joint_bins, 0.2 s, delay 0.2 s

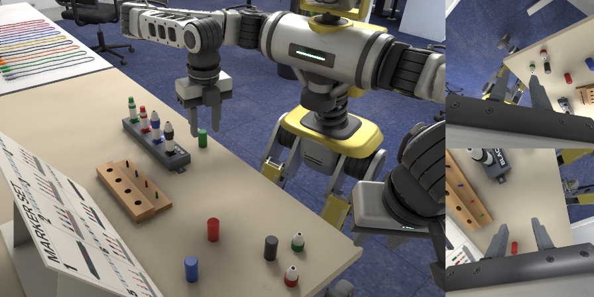R joints 99 38 -84 119 -78 97 14, 352 -108 166, 0 0 -100, -93 36 0, 42. L joints 111 51 -104 71 -59 109 59, 453 318 210, -31 -22 -92, 58 -82 0, 35. Torso joints 343. Base. Camera 854 387 601, -62 -54 -57, -66 75 1

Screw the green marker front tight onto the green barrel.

126 95 128 103 124 126 109 97 128 128 128 128 128 128 128 82 128 128 128 128
